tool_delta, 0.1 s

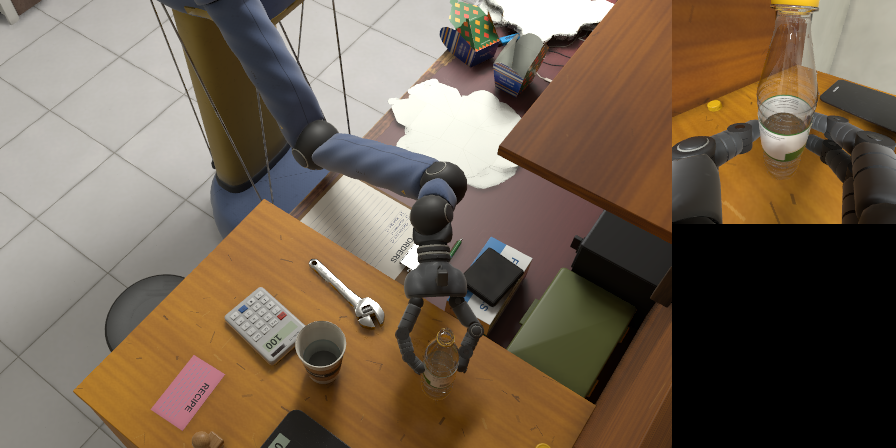R 144 1182 510, 2 40 -92, -100 1 -2, 52, tips 0 -37 176, 15 37 178, -15 37 178. Camera 1267, -3 82 56, 100 3 0

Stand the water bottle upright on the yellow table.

R497501502500500499485t500504499i500498500m500498500
